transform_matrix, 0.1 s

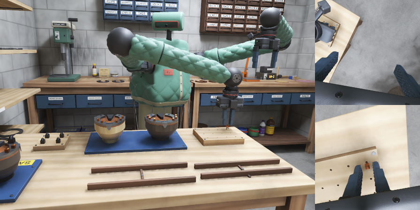R 726 -32 882, 0 0 -100, 28 96 0, 22. L 734 150 1141, 0 0 -100, 0 100 0, 110. Base. Camera 1479 -757 1198, -87 42 -24, 43 90 2
right matrix: -0.960 0.282 -0.001 0.726 0.282 0.960 -0.003 -0.032 0.000 -0.003 -1.000 0.882; gripper: 0.022
left matrix: -1.000 0.000 -0.002 0.734 0.000 1.000 0.001 0.150 0.002 0.001 -1.000 1.141; gripper: 0.110
base: 0.000 0.000 0.000

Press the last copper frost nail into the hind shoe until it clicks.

right matrix: -0.960 0.281 0.001 0.727 0.281 0.960 0.000 -0.032 -0.001 0.000 -1.000 0.872
left matrix: -1.000 0.000 -0.002 0.734 0.000 1.000 0.000 0.149 0.002 0.000 -1.000 1.141
